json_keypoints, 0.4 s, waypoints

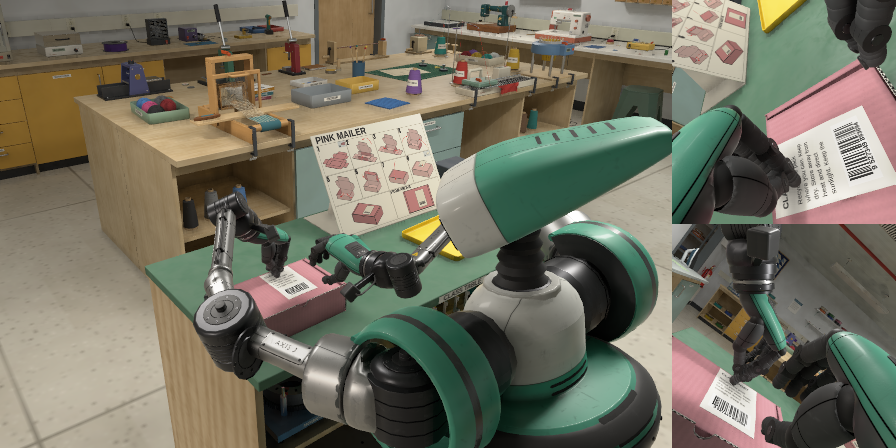R 515 0 141, 68 1 -73, 73 4 68, 27, tips 15 26 125, 22 68 125, 4 68 125, -13 68 121, -27 70 109. L 644 27 86, 5 -5 -100, -19 98 -6, 0, tips 11 -50 120, 19 -44 123, 2 -52 125, -12 -51 122, -27 -53 109. Base. Camera -303 639 734, 70 -58 -43, -64 -77 0
{"right": {"points": [433.1, -1.3, 228.8, 497.3, -0.8, 124.8, 531.8, 1.1, 156.7], "thumb": [15.2, 25.7, 124.7], "index": [21.5, 67.7, 125.4], "middle": [4.2, 67.8, 125.3], "ring": [-12.6, 68.3, 121.4], "little": [-27.3, 70.3, 109.5]}, "left": {"points": [638.0, 32.3, 206.0, 642.5, 36.4, 85.7, 646.3, 16.8, 86.8], "thumb": [11.0, -50.2, 120.0], "index": [19.5, -44.2, 123.1], "middle": [1.6, -51.7, 125.1], "ring": [-12.4, -51.0, 121.6], "little": [-27.3, -53.1, 109.4]}, "base": [0.0, 0.0, 0.000]}

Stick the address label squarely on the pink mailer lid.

{"right": {"points": [456.5, -111.1, 256.0, 505.0, -104.0, 143.7, 544.2, -95.5, 171.9], "thumb": [15.2, 24.7, 124.7], "index": [20.5, 68.7, 125.4], "middle": [4.2, 68.8, 125.2], "ring": [-12.6, 69.3, 121.4], "little": [-27.3, 70.5, 109.5]}, "left": {"points": [611.1, 30.3, 224.3, 615.6, 34.3, 104.0, 619.3, 14.7, 105.2], "thumb": [14.7, -56.6, 116.2], "index": [21.9, -41.7, 122.5], "middle": [3.6, -46.2, 123.4], "little": [-27.4, -53.1, 109.4]}, "base": [0.2, 0.1, 0.000]}
